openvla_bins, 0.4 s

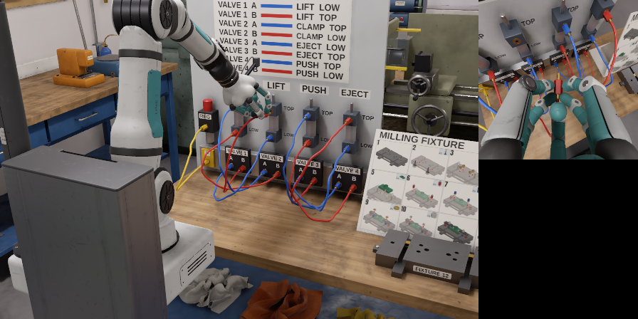R 56 -132 1610, 54 58 62, -10 77 -63, 21, tips 0 -24 147, 23 -7 146, 7 7 145, 12 -17 93, -9 -4 145. Base. Camera 799, -3 -93 -38

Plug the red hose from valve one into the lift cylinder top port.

130 115 172 115 86 94 10 128 128 128 128 128 128 128 128 128 128 128 128 128 128 128 128 128 128
